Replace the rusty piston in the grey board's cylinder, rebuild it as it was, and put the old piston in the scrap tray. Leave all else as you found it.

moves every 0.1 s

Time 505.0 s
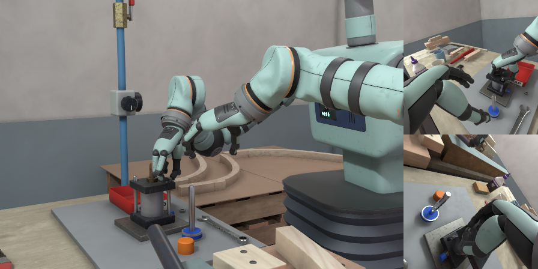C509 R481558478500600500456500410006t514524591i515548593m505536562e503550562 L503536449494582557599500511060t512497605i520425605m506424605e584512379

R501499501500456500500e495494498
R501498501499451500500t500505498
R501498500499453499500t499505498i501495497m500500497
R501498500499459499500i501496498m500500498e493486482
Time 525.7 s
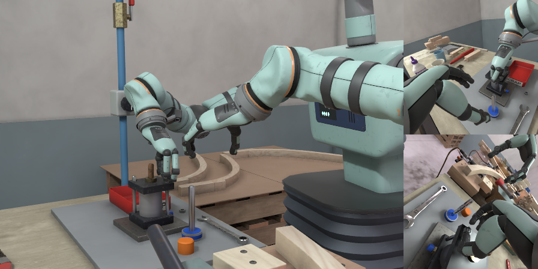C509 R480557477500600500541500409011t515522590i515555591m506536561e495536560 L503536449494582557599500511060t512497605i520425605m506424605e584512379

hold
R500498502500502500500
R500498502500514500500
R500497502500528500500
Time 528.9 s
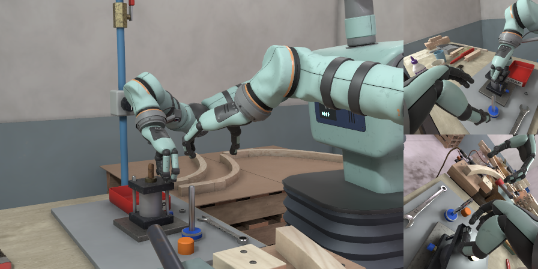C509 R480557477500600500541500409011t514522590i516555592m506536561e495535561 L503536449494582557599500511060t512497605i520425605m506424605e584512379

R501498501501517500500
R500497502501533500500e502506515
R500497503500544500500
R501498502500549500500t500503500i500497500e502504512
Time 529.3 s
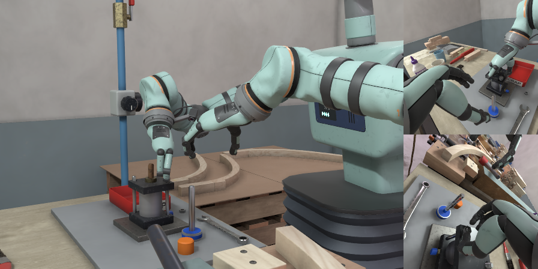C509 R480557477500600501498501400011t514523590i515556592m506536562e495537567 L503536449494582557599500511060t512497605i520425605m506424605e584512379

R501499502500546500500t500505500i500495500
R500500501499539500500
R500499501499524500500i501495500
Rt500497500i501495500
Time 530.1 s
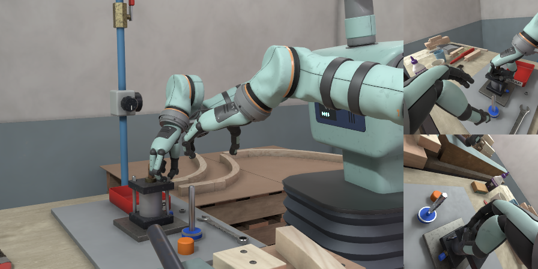C509 R480557477500600500454500411005t514525591i515548592m506536562e495537568 L503536449494582557599500511060t512497605i520425605m506424605e584512379

R501499501500456500500t501509496i501492495
R501499500500451500500m500500497
R501498500499453500500t501510496i502491495m500500497e498496483
R501498500499460500500t500507497i501493497m500500498
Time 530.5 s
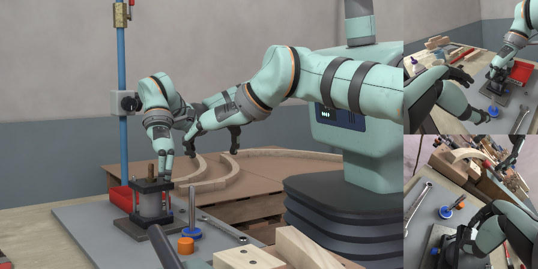C509 R480557477500600501521501402004t515526590i515547591m506537558e495536565 L503536450494582557599500511060t512497605i520425605m506424605e584512379

R501498500499476500500t500503499i501498499m500500501
Rt500499500i500501500
Ri500502500
Rt499498500i499503500
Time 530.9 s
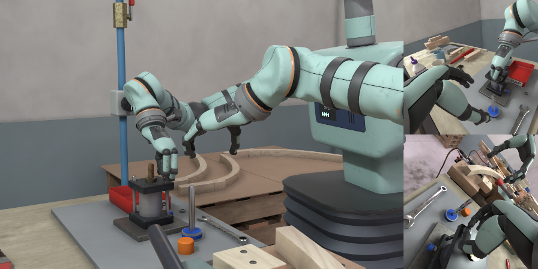C509 R480557477500600500541500409005t515525591i516548591m506537559e494535562 L503536450494582557599500511060t512497605i520425605m506424605e584512379

Rt499497500i499503500
Rt499495500i499504500
hold
Rt500499500i500504500m500500502
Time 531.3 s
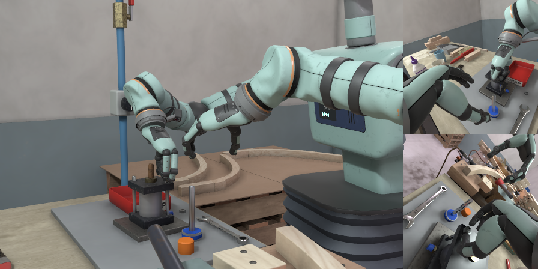C509 R480557477500600500541500409012t514520591i515553592m506537559e494535561 L503536449494582557599500511060t512497605i520425605m506424605e584512379

Rt500503500
R501499502500502500500t500503500m500500502
R500498502500517500500
R500497502500533500500m500500501
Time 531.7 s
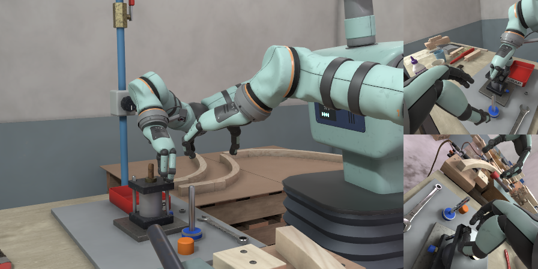C509 R480557477500600500524500403011t514523591i515555592m506536561e494535563 L503536449494582557599500511060t512497605i520425605m506424605e584512379

R500498502500544500500i499501500e503504517
R500498502500549500500t500503500i500497500
R501499502500547500500t500505500i500495500e501501504
R501500501500540500500
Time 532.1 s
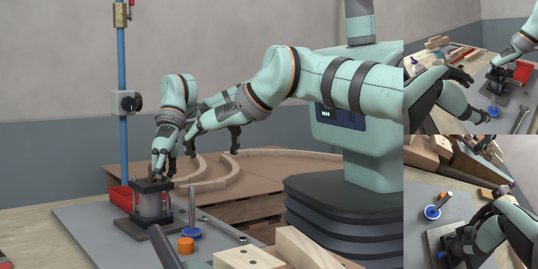C509 R480557478500600500456500410006t514526591i515552592m506536562e495536569 L503536450494582557599500511060t512497605i520425605m506424605e584512379

R500499500500523500500i501495500
Rt500497500i500495500
R501499501500501500500i500495500
R501499501500498500500t501500499i500499500
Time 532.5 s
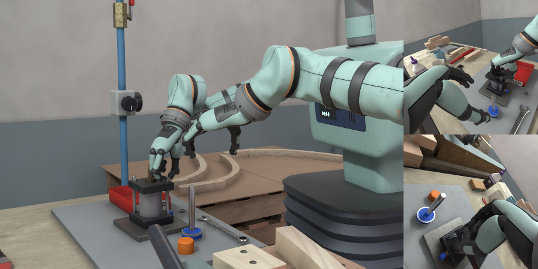C509 R480557477500600500445500416006t514524591i515548592m506536562e495535568 L502536449494582557599500511060t512497605i520425605m506424605e584512379

R501499501500484500500t501504498i501497498
R501499501500467500500t501508497i501494496m500500497
R501499501500456500500t501509496i502492495e500502498
R501498500499451500500
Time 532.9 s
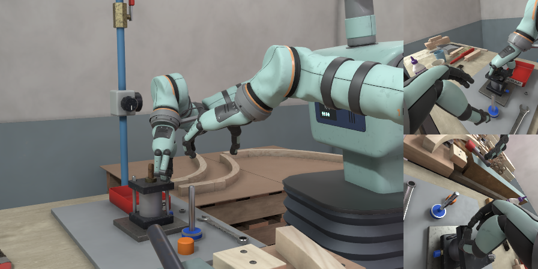C509 R480557477500600501494501400004t515526590i516548591m506537559e495535568 L503536450494582557599500511060t512497605i520425605m506424605e584512379

R501498500499453499500t501510496i502491495m500500497
R502498500499460500500t501507498i501493497m500500498
R502498500499476500500t500502499i500498499m499500500
Rt500499500i499501500m500500502
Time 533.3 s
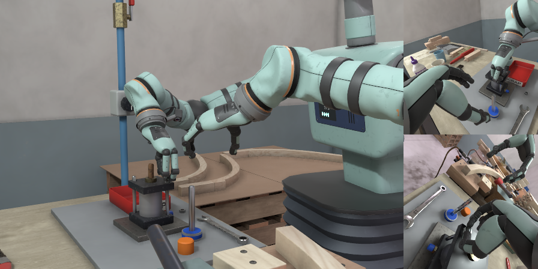C509 R480557477500600500541500409003t515526590i517547592m505536558e494533563 L503536449494582557599500511060t512497605i520425605m506424605e584512379

Rt500499500i499502500
Rt500498500i500503500
Rt500497500i500503500
Rt499495501i499504500
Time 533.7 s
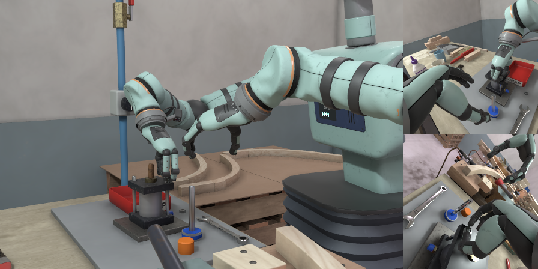C509 R480557477500600500541500409008t515523590i517550592m506537559e494533562 L503536449494582557599500511060t512497605i520425605m506424605e584512379

Rt499496500
Rt500499500i499504500m500500501
R501498501500499500500t500502499i499503500m500500502
hold
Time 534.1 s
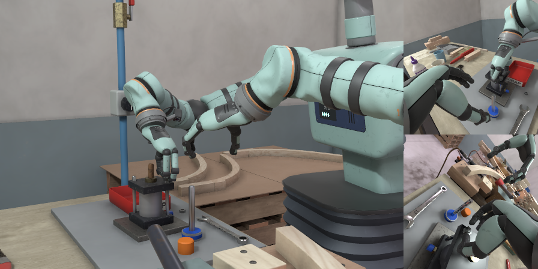C509 R480557477500600500541500409012t514521590i515555592m506537561e494533562 L503536449494582557599500511060t512497605i520425605m506424605e584512379

R500499501t500502500m499500502
hold
hold
hold
R501498502500517501500e502505508
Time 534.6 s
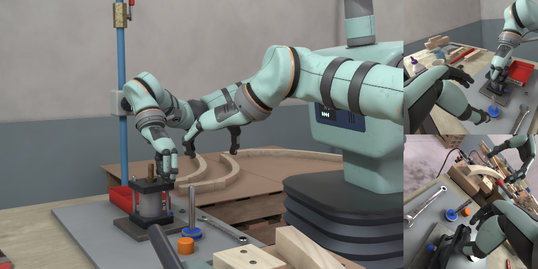C509 R480557477500600500541500409011t514523591i515555592m505536562e494533562 L503536449494582557599500511060t512497605i520425605m506424605e584512379

R500497502501534501500
R501497502500543500500
R501499502500547500500t500503500i500497500e502503512
R500499501500545500500t500505500i500495500
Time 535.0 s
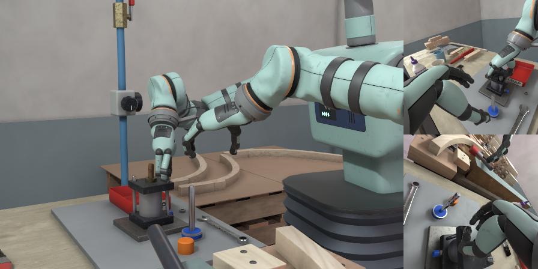C509 R480557477500600501482501402010t514523591i515555592m505536562e494534569 L503536450494582557599500511060t512497605i520425605m506424605e584512379

R500499501499538500500i500495500
R501499501499523500500t501500500i500495500
Rt501498500i501495500
Ri501495500
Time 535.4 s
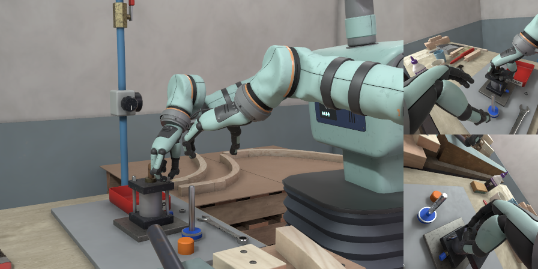C509 R480557477500600500448500415005t515525591i515549592m505536562e494534569 L503536449494582557599500511060t512497605i520425605m506424605e584512379

R500499501500497500500i501495500
R501499501500484500500t500503499i500498499
R502499501500469500500t500507497i501495496m500500498
R501498501500458500500t500510496i501492494m501500497e500502497
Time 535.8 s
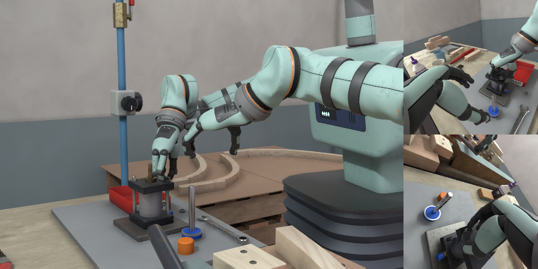C509 R480557477500600501470501405004t515525591i516547592m505536562e494534570 L503536449494582557599500511060t512497605i520425605m506424605e584512379

R501498501500453500500
R500498500499455500500t500510496i502490495m500500497
R500498500499461500500t500508497i502492496
R500498500499477500500t500503499i501498499m500500501
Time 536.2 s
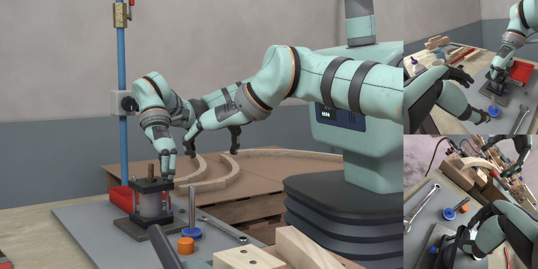C509 R480557477499600500534501406004t516525591i516547592m505537558e493532564 L503536450494582557599500511060t512497605i520425605m506424605e584512379

Rt500499500i500501500
Ri499502500
Rt499498500i499503500
Rt499497500i499503500
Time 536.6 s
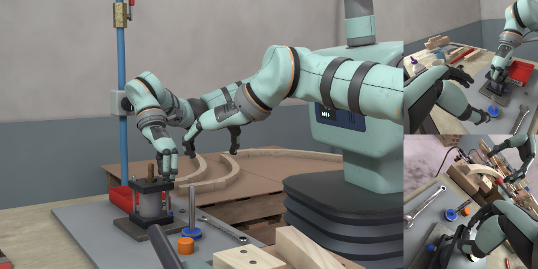C509 R480557477500600500540500408006t516524591i516549592m506536560e493532563 L503536450494582557599500511060t512497605i520425605m506424605e584512379

Rt499495499i499506499
Rt498496499i499506499m500500501
Rt499499500m500500502
Rt500503500
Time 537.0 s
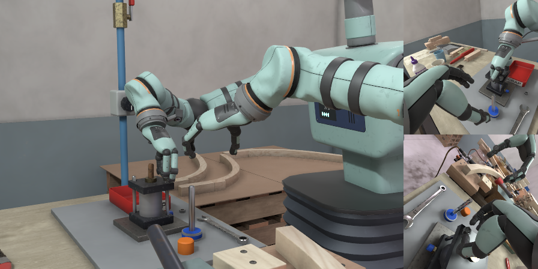C509 R480557477500600500540500408014t514519590i515555591m506536561e493532563 L503536449494582557599500511060t512497605i520425605m506424605e584512379

R501498501500502500500t500504500
R501498501500516500500e502505507
R500498502500533500500
R500498503500544500500m500500501
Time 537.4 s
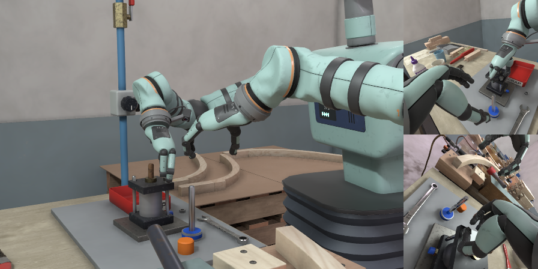C509 R480557477500600500516500401011t514523590i514556591m506536562e494533566 L502536449494582557599500511060t512497605i520425605m506424605e584512379

R500498502500549500500t500502500i500498500e501500511
R501499501500547500500t500504500i500496500
R501500501500540500500i500496500
R500499501499524500500t500502500i500495500
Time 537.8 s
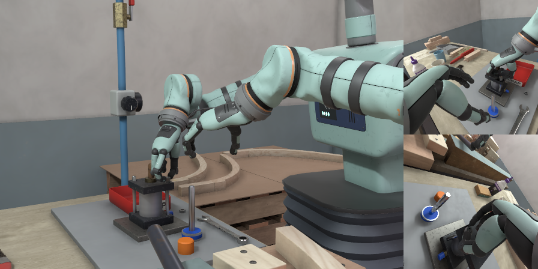C509 R480557477500600501450501413007t514525591i515553591m506536562e494532569 L503536450494582557599500511060t512497605i520425605m506424605e584512379

Rt500498500i501495500
R500499501500501500500
R501499501500497500500i501495500
R501499501500483500500i500497501
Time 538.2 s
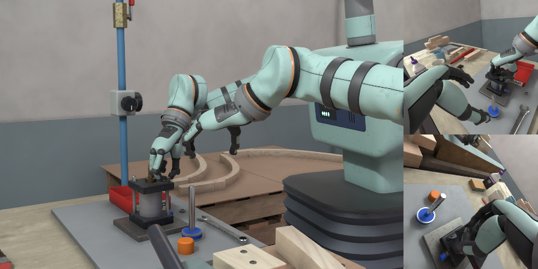C509 R480557477500600500445500416006t514524591i516548592m506536562e494532569 L502536449494582557599500511060t512497605i520425605m506424605e584512379

R501498501500467500500t500503499i500498499m500500499e501504503
R502499501500456500500t501506498i501496497m500500497
R501499500500451500500t501509497i502494495
R500498500499453500500t500508497i501493495m500500497e499498482
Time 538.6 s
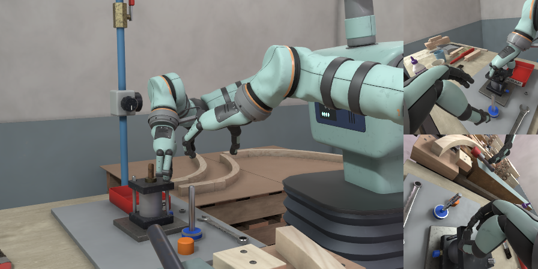C509 R480557477499600501503501400004t516525590i516547591m506537560e493532568 L503536450494582557599500511060t512497605i520425605m506424605e584512379

R501498500499460499500t499506498i500495497
R501498500499476499500t500502499i500498499m500500501
Rt499499500i500501501
Rt499498500i500502501
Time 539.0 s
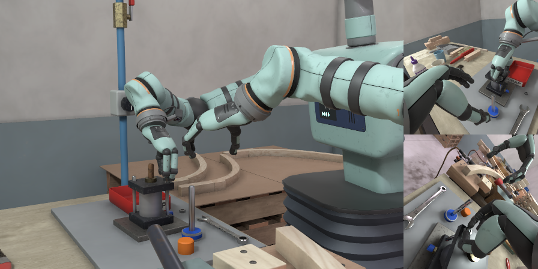C509 R480557477500600499540499408004t516525591i516547591m506536559e493532563 L503536450494582557599500511060t512497605i520425605m506424605e584512379

Rt499497500i500503500
Rt499497501i500503500
Rt499496501i500504500
Rt499498500i499504500
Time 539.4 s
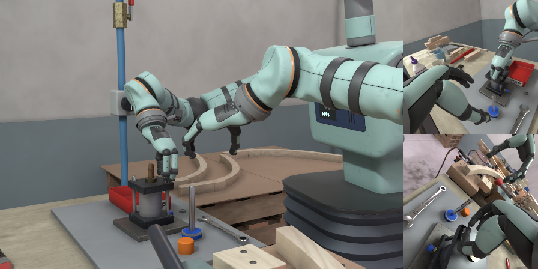C509 R480557477500600500540500408010t515521591i516551592m506536560e493532563 L503536449494582557599500511060t512497605i520425605m506424605e584512379

Rt500500499i499505500m500500501
Rt500503499
Rm500500502
hold
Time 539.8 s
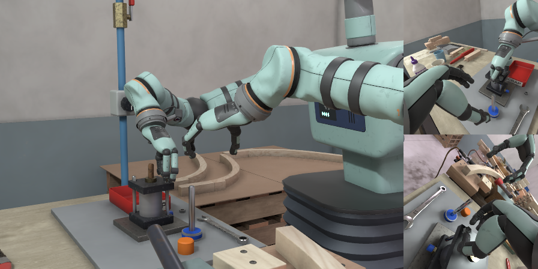C509 R480557477500600500540500408011t515523590i515555592m506536561e493532563 L503536449494582557599500511060t512497605i520425605m506424605e584512379

hold
R501498501501513501500
R500498501501527501500
R500498502500535500500
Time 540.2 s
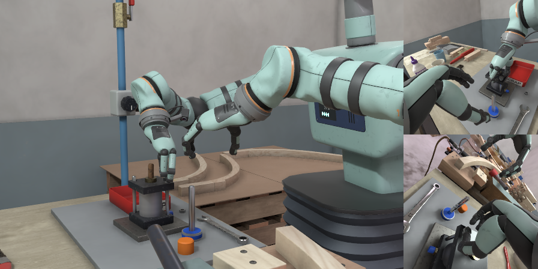C509 R480557477500600501527501404011t515523590i515556592m506536562e493531566 L502536449494582557599500511060t512497605i520425605m506424605e584512379

R501498502499540500500e501503513
R501498502500541500500
R501498501500541500500t500502500i500497500
R500499501500538500500t500505500i500495500e500498495
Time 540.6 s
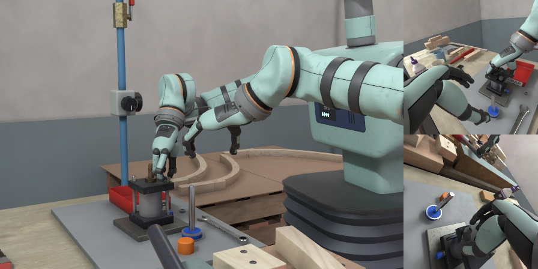C509 R480557477500600501468501405010t515523590i515556592m506536562e493531570 L503536450494582557599500511060t512497605i520425605m506424605e584512379

R500499501499532500500
R501499501499519500500i501495500
R501500500500506500500t500498500i501495500
R501500500i500495500
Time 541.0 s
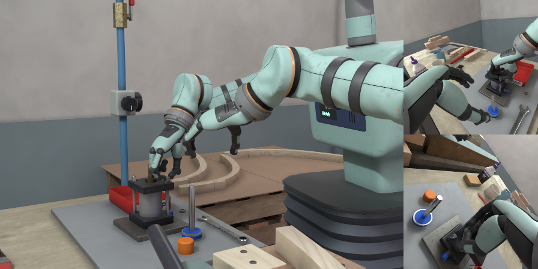C509 R480557477500600500435500424004t514526591i515549592m506536562e493530568 L503536450494582557599500511060t512497605i520425605m506424605e584512379

R501499501500498500500i500495500
R501498501500487500500t500502499i500499499
R501499501500474500500t501506498i501496497m500500498
R502499501500464500500t501509496i502493494m500500497
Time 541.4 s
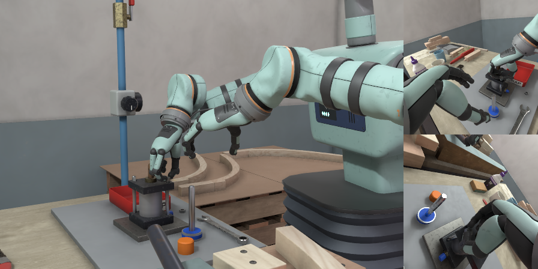C509 R480557477500600501452501412004t515525590i515547592m506536562e493531570 L503536449494582557599500511060t512497605i520425605m506424605e584512379

R501498501500460500500t501509496i502492495
R500498500499458500500t501509496i502491495m500500497e501503494
R501498500499458500500m500500497
R501499499500458500500
